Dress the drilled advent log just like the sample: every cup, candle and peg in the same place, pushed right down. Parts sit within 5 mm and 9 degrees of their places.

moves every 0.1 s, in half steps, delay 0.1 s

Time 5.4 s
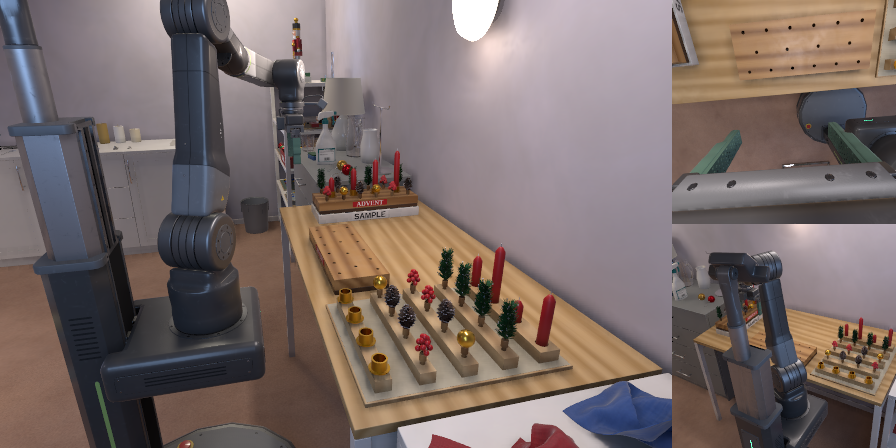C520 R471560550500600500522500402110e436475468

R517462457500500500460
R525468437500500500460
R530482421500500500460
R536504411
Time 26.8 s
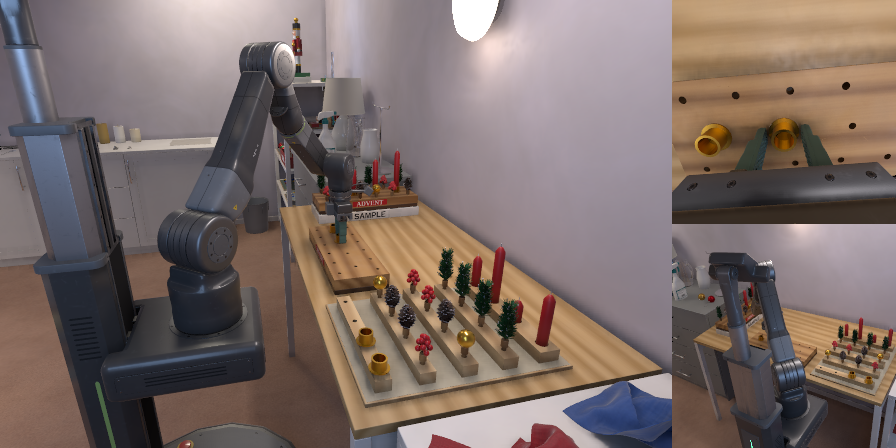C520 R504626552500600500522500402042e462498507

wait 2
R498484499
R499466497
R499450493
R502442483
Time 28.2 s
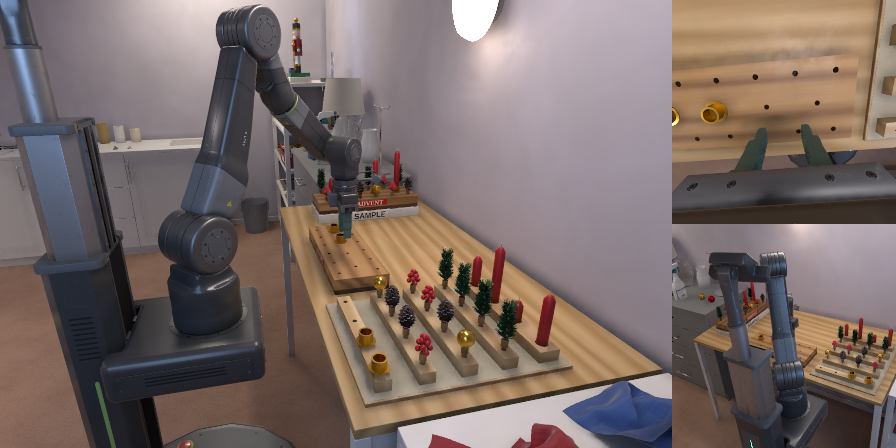C520 R507609516500600501522501402042e457482479

R508500390
R508500390
R507500392
R509498393
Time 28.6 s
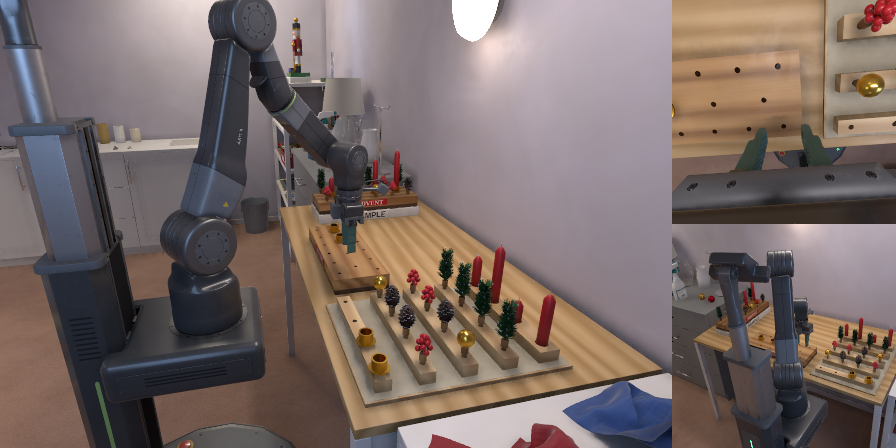C520 R509610493500600501522501402042e456479468

R509498393
R508500390
R508500390
R510500391
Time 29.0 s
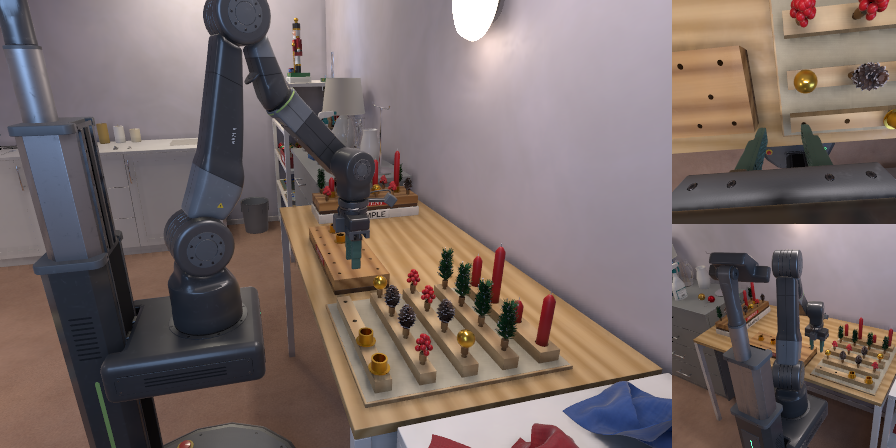C520 R511610470500600501522501402042e456477459

R509500393
R509500393
R510500391
R509502393
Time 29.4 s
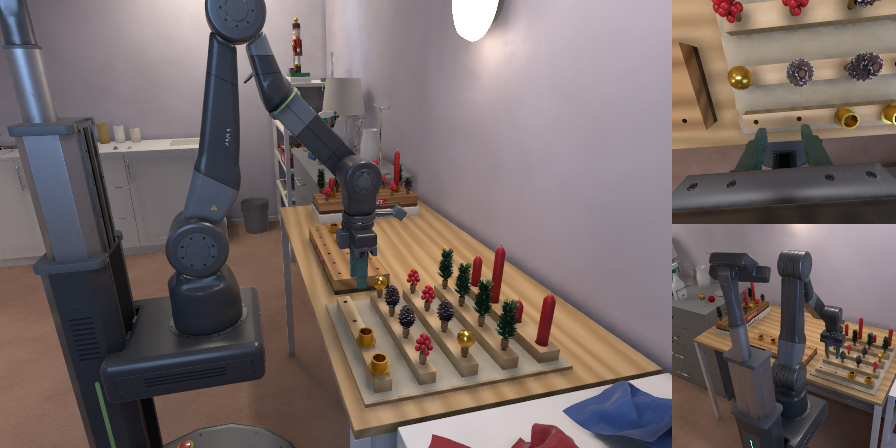C520 R513610447500600501522501402042e458477452

R509510402
R510520413
R509530433
R505538453
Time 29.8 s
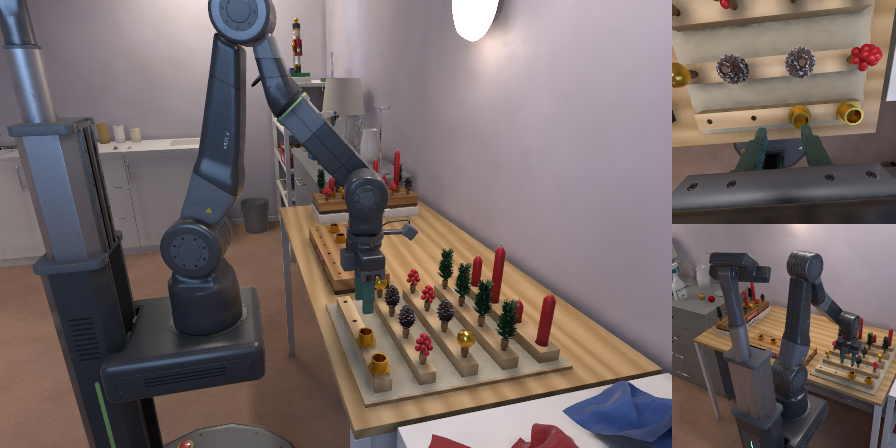C520 R514614428500600501522501402042e465479445

R502536474
R501526489
R499514497
hold
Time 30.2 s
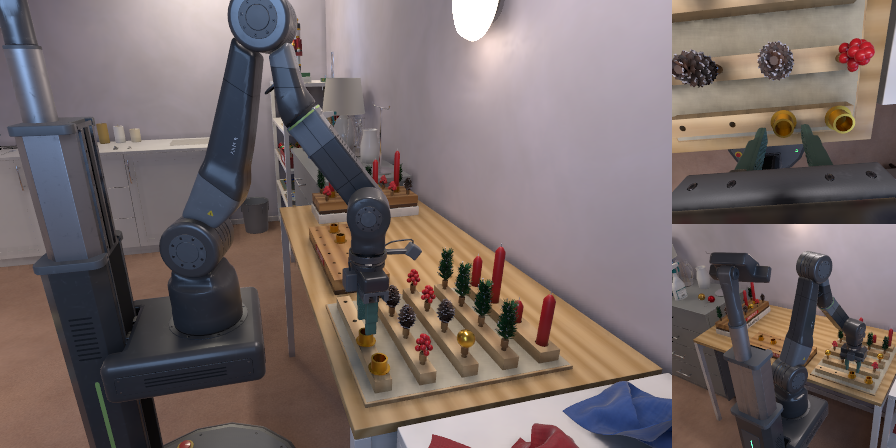C520 R515620425500600500522500402042e472481443

hold
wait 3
R501500503
hold
hold
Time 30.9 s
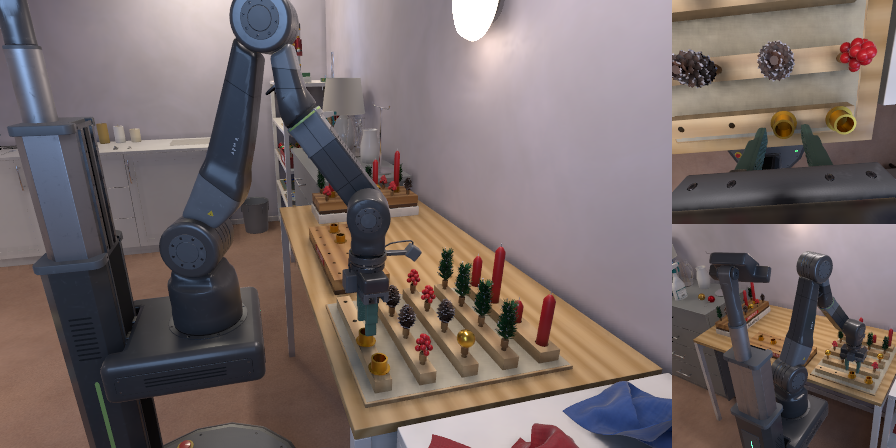C520 R515620425500600500522500402042e472481444

hold
R497508501500500500497
R497518501
R497526501
R500526500
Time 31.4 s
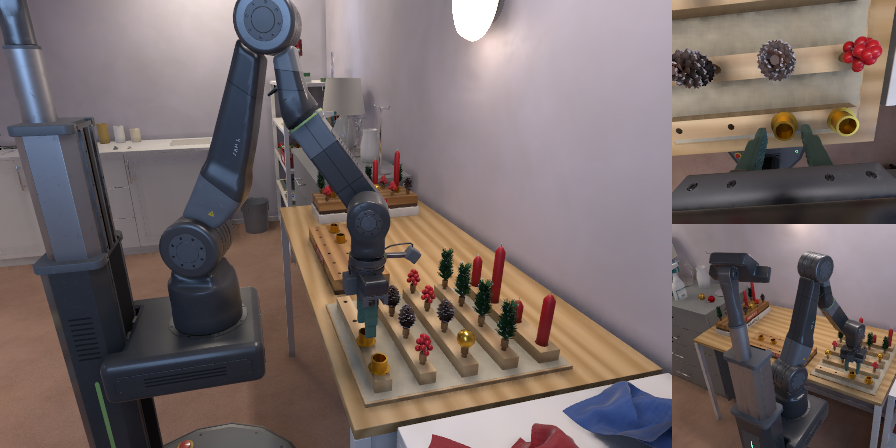C520 R515623425500600500522500402042e476483443

R500522500500500500497
R498514499
R497506501500500500497
hold
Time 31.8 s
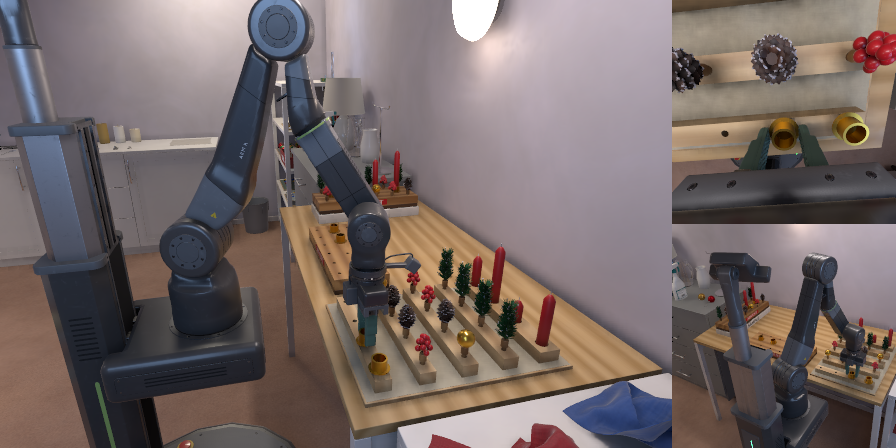C520 R515627425500600500522500402033e479485443

R499500502500500500497
hold
R498498499500500500497
hold
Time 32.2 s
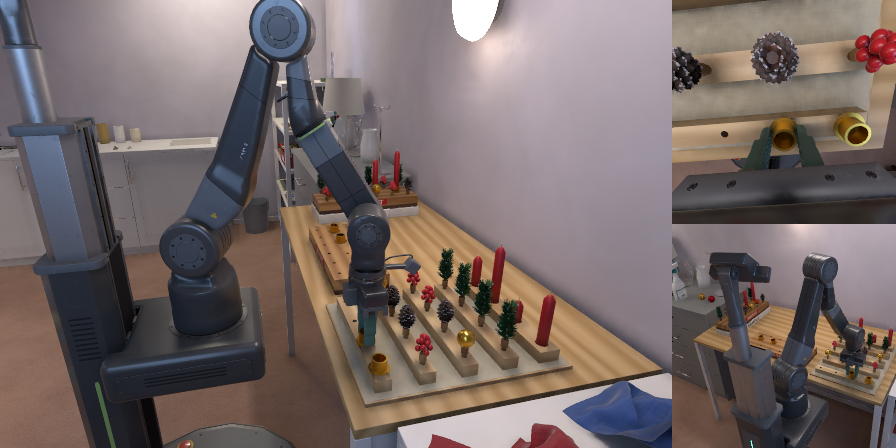C520 R515627425499600500522500402029e479485443

hold
hold
R499484502
R499466502
R499448502
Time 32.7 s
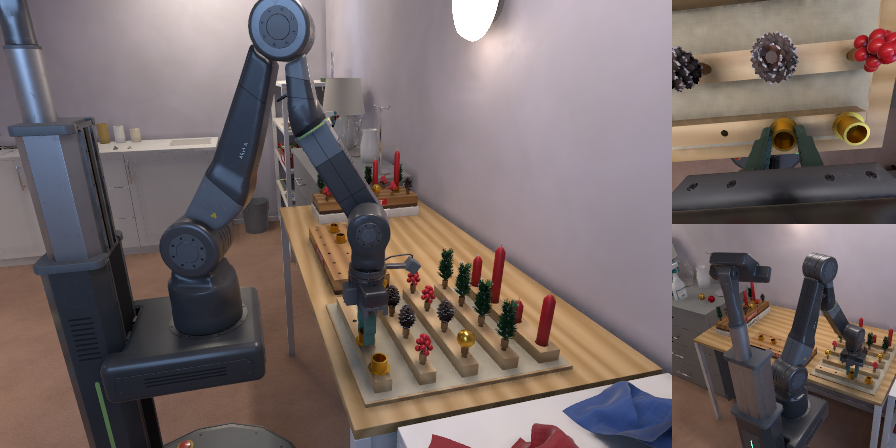C520 R515625425499600500522501402029e476483443

R498436504
R496430525
R495434551
R495454580
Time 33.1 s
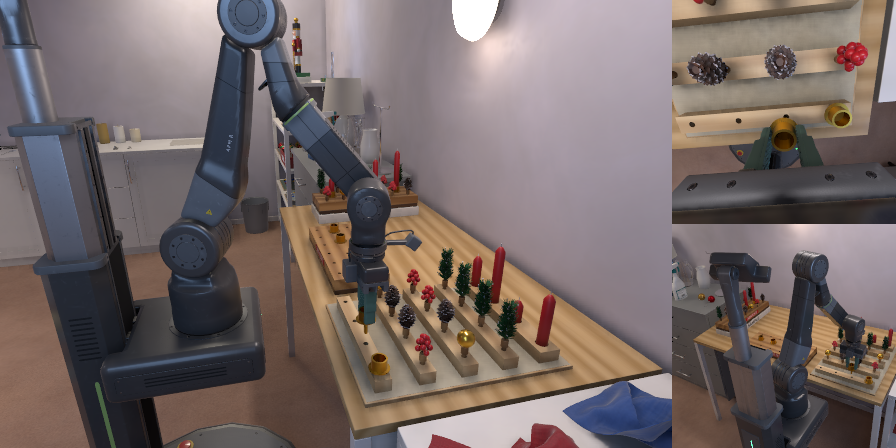C520 R514611429500600500522500402029e461477446

R495474600
R494488611
R493496613
R492500614
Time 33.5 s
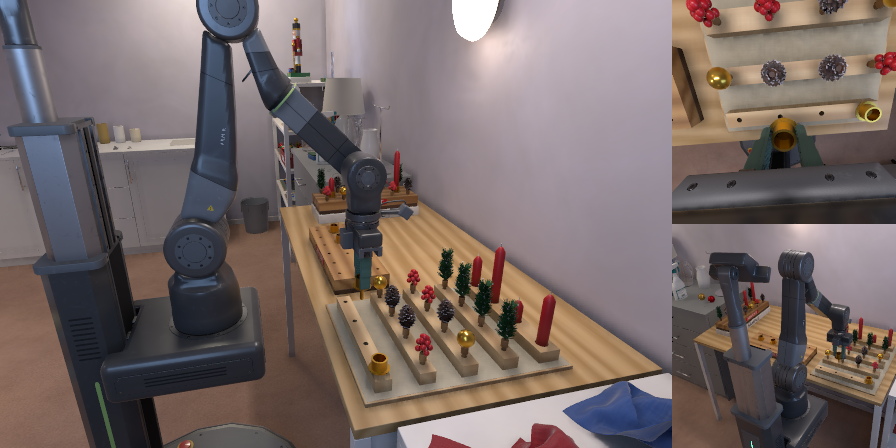C520 R513606450500600500522500402029e455476453

R492500614
R493500613
R495500614
R495500614
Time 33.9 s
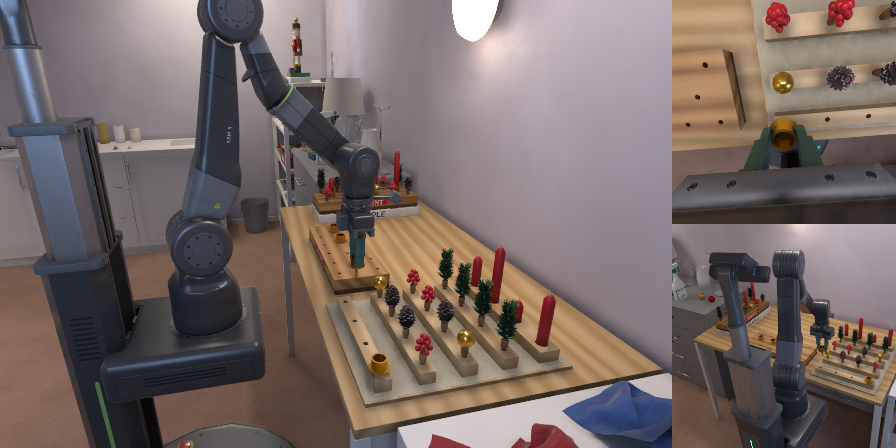C520 R512606474500600499522500402029e454477461

R495500614
R493502613
R495500614
R495500614
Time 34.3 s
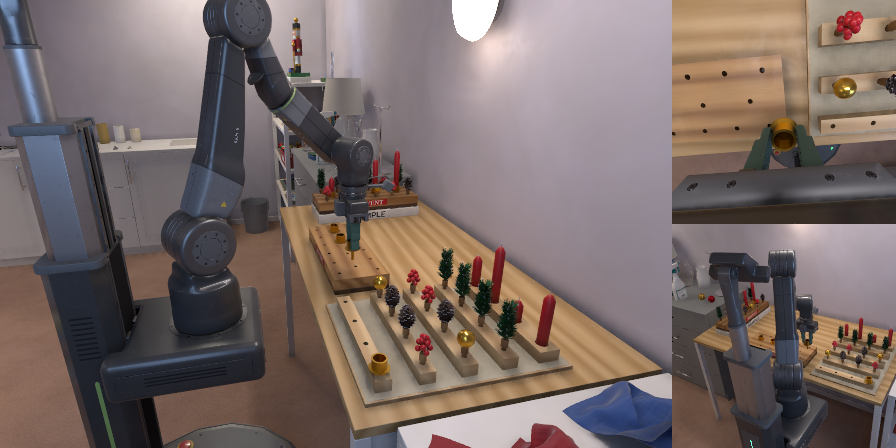C520 R511606498500600499522500402029e456479471

R494502611
R494510602
R495520591
R496532570
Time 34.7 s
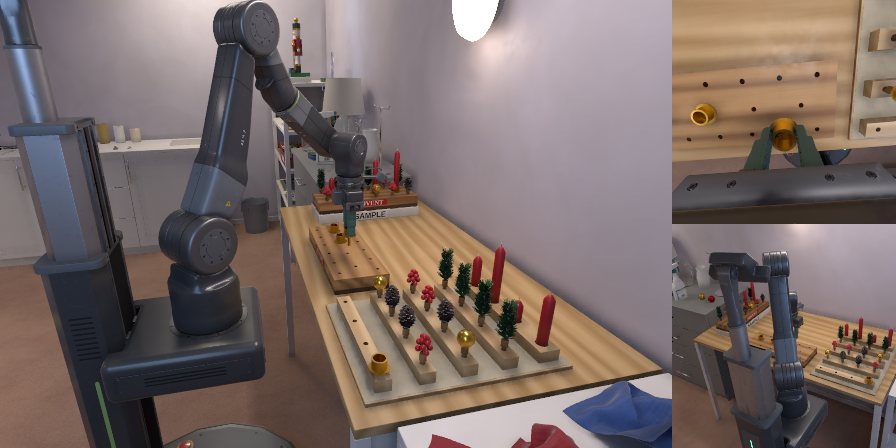C520 R509607521500600500522500402029e458483483

R498538548
R498536526
R499528511
R499514502501500498500
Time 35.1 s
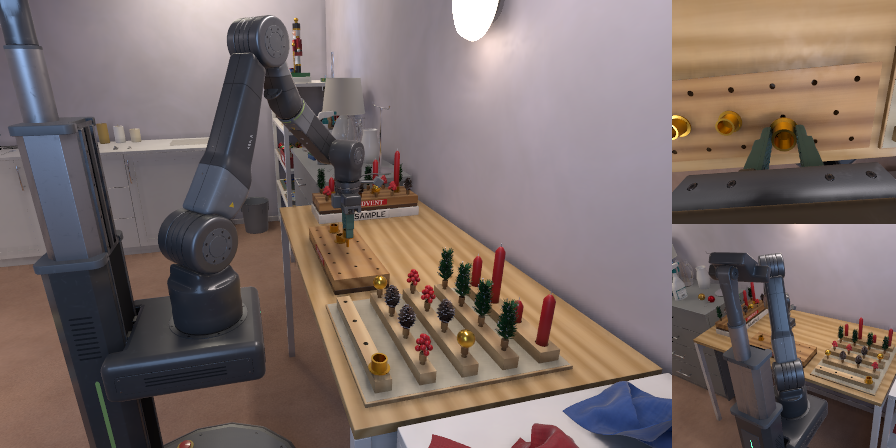C520 R509615530499600500522500402029e462488491

hold
hold
hold
hold
hold
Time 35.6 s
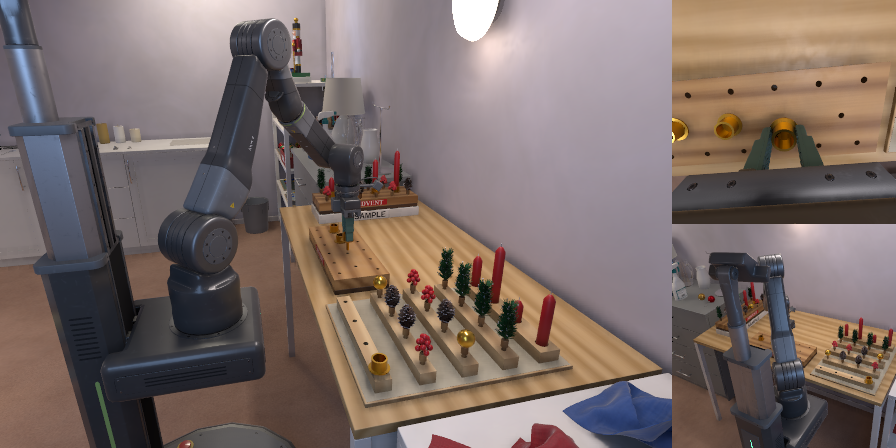C520 R509616531500600500522500402029e462488491

R498498495
hold
R500498496
hold
hold
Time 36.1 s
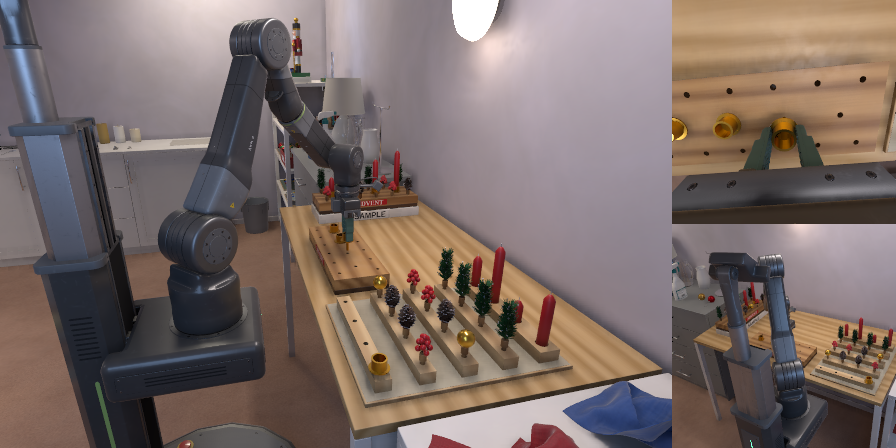C520 R509616530500600500522500402029e462488491

R499504497
R499510497
R498518499
R500522500
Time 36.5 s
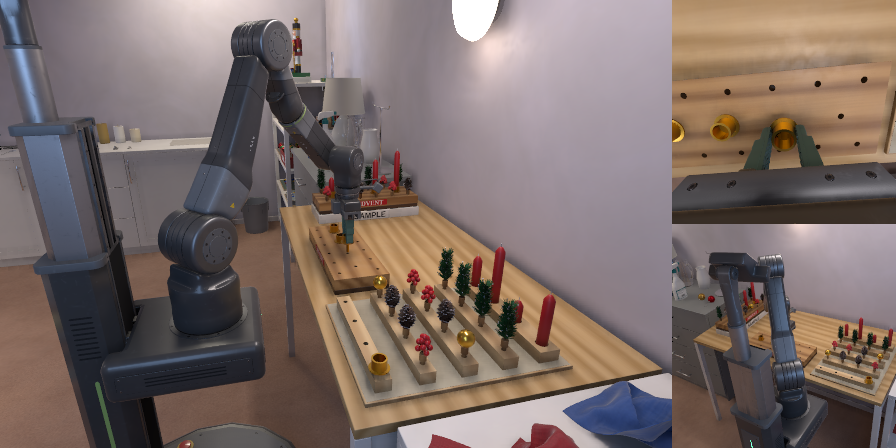C520 R509618530500600500522500402029e463489492

R501528498
R499532497
R499528497
R499518497
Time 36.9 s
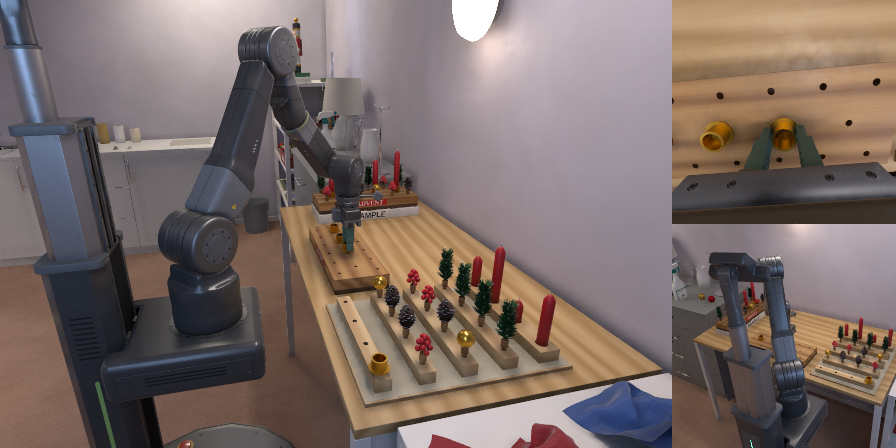C520 R509625530500600500522500402029e465492496

R499508497
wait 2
R498500499500500500513
R498498499
hold
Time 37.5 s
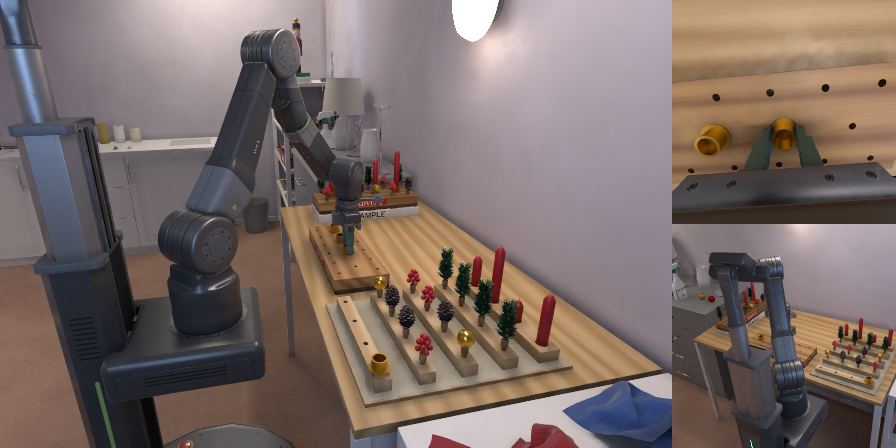C520 R509626530500600500522500402029e466492497

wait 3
R499498497
hold
hold
R499484497
R499468497
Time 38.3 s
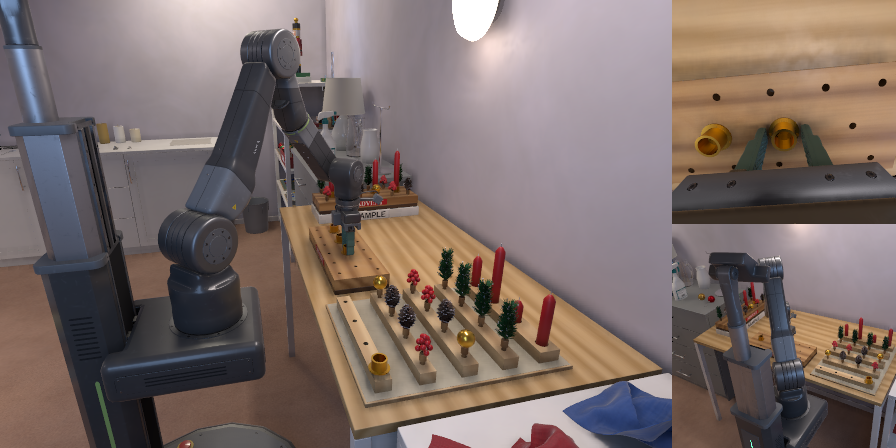C520 R509625530500600500522500402042e465492496

R499450493
R500442482
R503442459
R504452435
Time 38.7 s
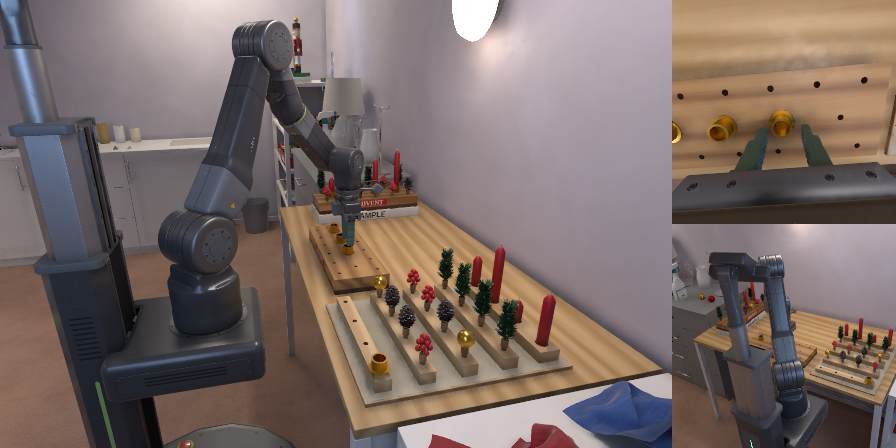C520 R509615528500600500522500402042e461486487

R506470411
R508486399
R509494393
R507498392
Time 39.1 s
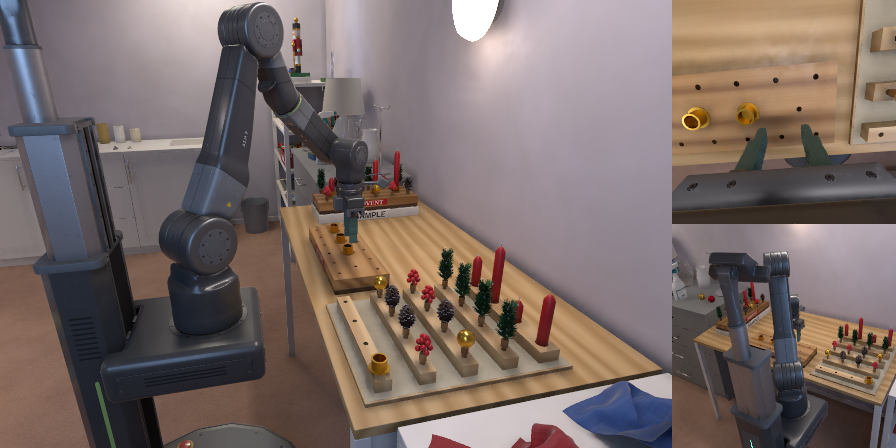C520 R511610509500600500522500402042e459481475

R507500392
R507500392
R506500394
R506500394
